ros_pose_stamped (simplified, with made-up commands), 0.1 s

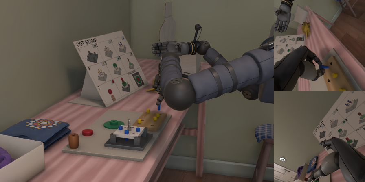R 597 -227 260, 14 99 6, 99 -14 -3, 96, tips 15 -12 123, 21 106 124, 4 106 125, -13 107 122, -28 104 102. L 512 64 88, 38 5 -92, -14 99 0, 2, tips 15 -34 124, 16 -59 125, 7 -44 68, -10 -40 60, -21 -39 54. Base. Camera -49 1543 562, 39 -88 -26, -91 -41 0
right_pose: {position: {x: 0.5970, y: -0.2270, z: 0.2600}, orientation: {x: -0.526, y: -0.441, z: -0.541, w: 0.485}}
right_gripper: {position: 0.0960}
right_thumb: {thumb_x: 0.0149, thumb_y: -0.0120, thumb_z: 0.1231}
right_index: {index_x: 0.0211, index_y: 0.1057, index_z: 0.1242}
right_middle: {middle_x: 0.0039, middle_y: 0.1063, middle_z: 0.1253}
right_ring: {ring_x: -0.0126, ring_y: 0.1067, ring_z: 0.1216}
right_little: {little_x: -0.0281, little_y: 0.1044, little_z: 0.1022}
left_pose: {position: {x: 0.5119, y: 0.0642, z: 0.0885}, orientation: {x: -0.068, y: 0.978, z: 0.013, w: 0.196}}
left_gripper: {position: 0.0021}
left_thumb: {thumb_x: 0.0153, thumb_y: -0.0344, thumb_z: 0.1240}
left_index: {index_x: 0.0156, index_y: -0.0593, index_z: 0.1253}
left_middle: {middle_x: 0.0068, middle_y: -0.0436, middle_z: 0.0685}
left_ring: {ring_x: -0.0099, ring_y: -0.0399, ring_z: 0.0601}
left_little: {little_x: -0.0208, little_y: -0.0391, little_z: 0.0545}
base: {forward: 0.0000, left: 0.0000, turn_left: 0.000}

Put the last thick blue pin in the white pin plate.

right_pose: {position: {x: 0.5967, y: -0.2265, z: 0.2603}, orientation: {x: -0.526, y: -0.442, z: -0.541, w: 0.485}}
left_pose: {position: {x: 0.5147, y: 0.1077, z: 0.1113}, orientation: {x: -0.123, y: 0.973, z: 0.024, w: 0.195}}
left_gripper: {position: 0.0000}
left_thumb: {thumb_x: 0.0160, thumb_y: -0.0415, thumb_z: 0.1220}
left_index: {index_x: 0.0166, index_y: -0.0522, index_z: 0.1230}
left_middle: {middle_x: 0.0068, middle_y: -0.0436, middle_z: 0.0655}
left_ring: {ring_x: -0.0100, ring_y: -0.0401, ring_z: 0.0586}
left_little: {little_x: -0.0208, little_y: -0.0401, little_z: 0.0525}
base: {forward: 0.0001, left: 0.0000, turn_left: 0.000}
